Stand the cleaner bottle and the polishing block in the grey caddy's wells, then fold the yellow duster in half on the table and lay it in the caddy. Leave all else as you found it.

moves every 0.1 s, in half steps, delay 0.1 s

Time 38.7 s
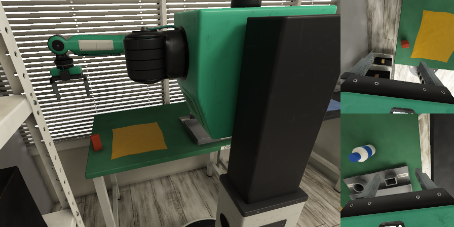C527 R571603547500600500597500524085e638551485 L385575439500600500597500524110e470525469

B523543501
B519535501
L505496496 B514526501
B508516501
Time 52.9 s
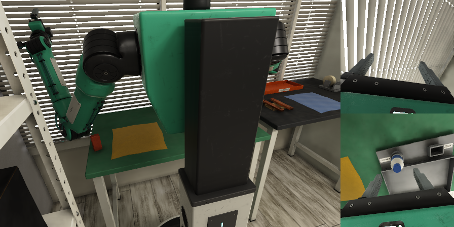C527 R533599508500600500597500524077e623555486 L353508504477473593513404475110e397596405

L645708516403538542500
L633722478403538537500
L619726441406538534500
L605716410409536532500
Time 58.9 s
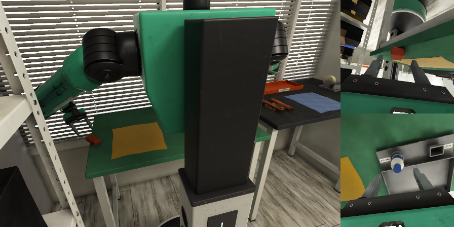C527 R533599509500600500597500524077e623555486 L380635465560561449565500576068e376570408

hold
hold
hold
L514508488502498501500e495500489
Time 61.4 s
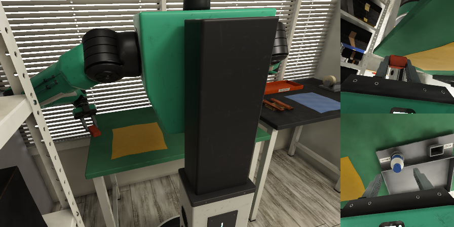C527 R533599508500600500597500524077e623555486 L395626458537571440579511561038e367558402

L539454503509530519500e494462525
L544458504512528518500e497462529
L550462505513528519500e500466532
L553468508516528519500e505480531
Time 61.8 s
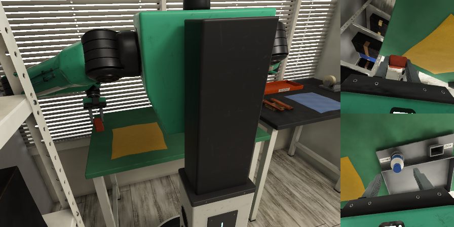C527 R533599508500600500597500524077e623555486 L405617459512580441588519543038e366550407

L556474510519526515500e508490527
L558480508521524515500e511498527
L559484510524522514500e512500528
L562488512525520513500e516502533
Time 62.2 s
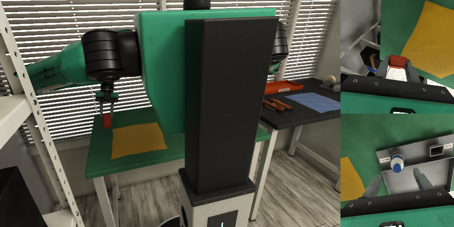C527 R533599508500600500597500524077e623555486 L415613461494588453592523531038e367548411

L562492512528520512500
L564494513529518511500
L564494513530516509500
L564496513531514507500
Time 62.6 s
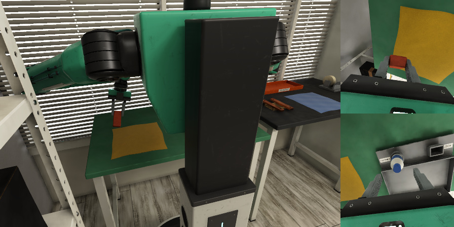C527 R533599508500600500597500524077e623555486 L429612465480595475594526523038e370549417

L566498514534512504500
L564498513535510502500
L564498513535508502500
L564498513534506500500e525514530
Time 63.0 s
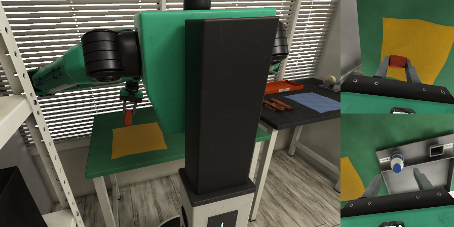C527 R533599508500600500597500524077e623555486 L443611468475597502595524521038e375552423

L561498514534506500500
L561496514536504498500
L562496512535502495500
L561496511533502494500
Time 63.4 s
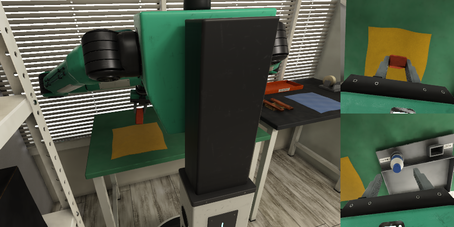C527 R533599508500600500597500524077e623555486 L459611472477592531596516524038e382558431

L561496511535500492500
L564494513535498492500e541530526
L566496510530498492500e545530529
L556496507523500494500e540526523
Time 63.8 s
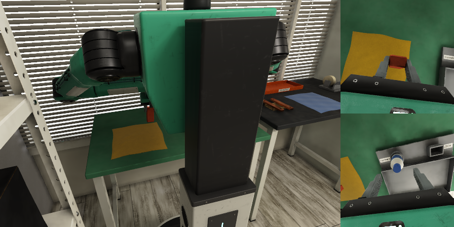C527 R533599508500600500597500524077e623555486 L473611475481583553596504527038e391566436

L538496505516500494500e529518515
L519496501
L504498498503500500500
hold
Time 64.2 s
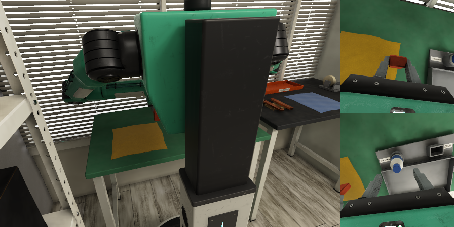C527 R533599508500600500597500524077e623555486 L478610476483579559596500528038e395568438

hold
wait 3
L498500496
hold
L500498497
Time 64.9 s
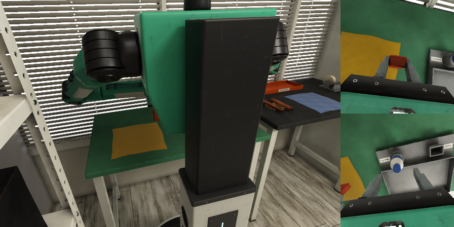C527 R533599508500600500597500524077e623555486 L478611476483579559596500528038e395568438

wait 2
B500496500
B498483500
B497468500
B496457500
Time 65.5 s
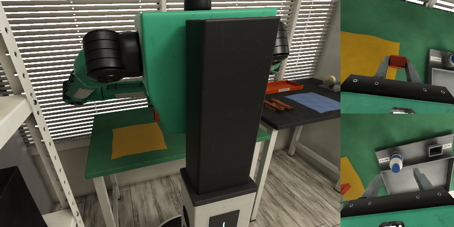C527 R535599509501600500597499524077e626555487 L479611476484579559596499528038e398568439

B495454500
B496460500
B497473500
B499489500
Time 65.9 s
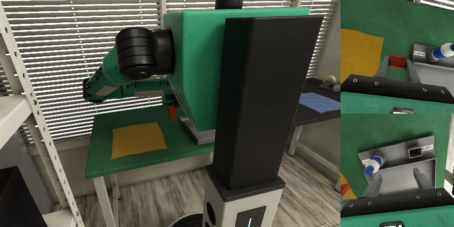C527 R557600512500600500597500524077e645555489 L501610479482579559596501528038e417568441

hold
hold
hold
hold
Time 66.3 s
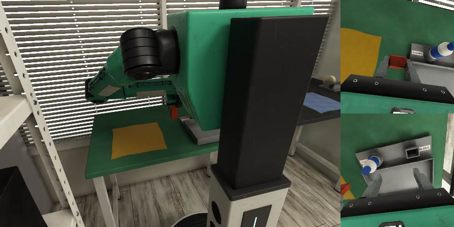C527 R556599512501600500597499524077e647555490 L501611479483579559596500528038e419568441

hold
hold
hold
hold
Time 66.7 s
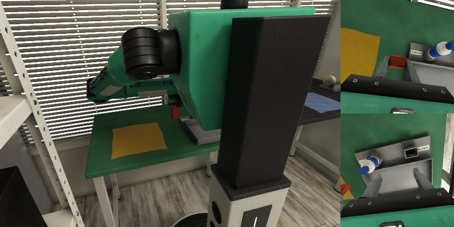C527 R558599512500600500597500524077e648555490 L502610479483579559596500528038e419568442

hold
R522498503 L520498502
R546498508 L541498507
R573498514 L567498513
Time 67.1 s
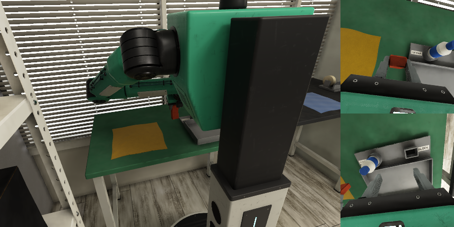C527 R559599512500600500597500524077e649555489 L503611480483579559596500528038e421569443

R591498520 L585496518e583516548
R602498522 L594496522e594514551
R602498522 L596498523e596514545
R602498522 L594498526e594510536
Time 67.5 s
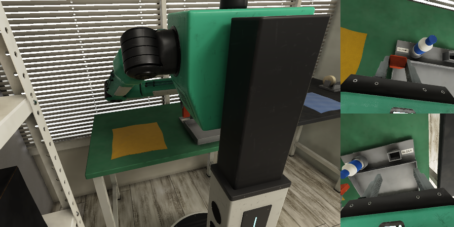C527 R578599517500600500597500524077e664551480 L521610484483579559596500528038e438573452

R602496522 L590496531e590504531
R602496522 L588498535e588500527
R600498521 L586498541e586496524
R598498520 L584498547e584490522
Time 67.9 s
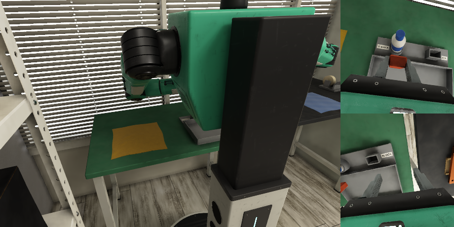C527 R601599522500600500597500524077e677544469 L541611492482579559596501528038e459575460

R592498518 L581500552e582488518
R570498515 L575502557e577486515
R545496509 L567504564
R521496505 L557508569
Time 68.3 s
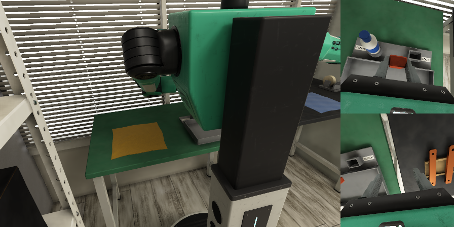C527 R622600527500600500597500524077e686538459 L562612506482579559596501528038e481571464

L545510568
L530508555
L518504537
L507500517
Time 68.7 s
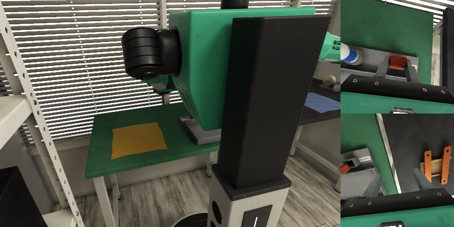C527 R623600528500600500597500524077e686538459 L570614518482579559596501528038e490570465

L499498504
hold
hold
hold
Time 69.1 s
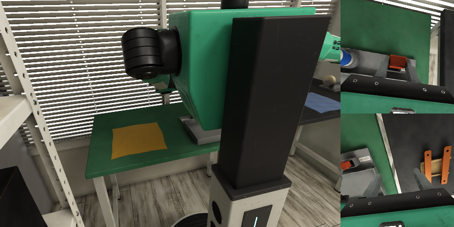C527 R623599528500600500597500524077e686538459 L572614521483579559596500528038e491569465

L497500493
L498504489
L498506489
L497506493500502500500
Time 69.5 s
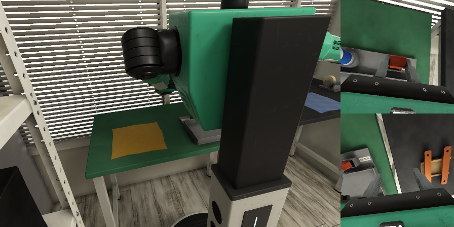C527 R623599528500600500597500524077e686538459 L571615520483579559596500528038e491570465

L498508496e502498501
L500508497e504498501
L500508497e506500499
L498508496
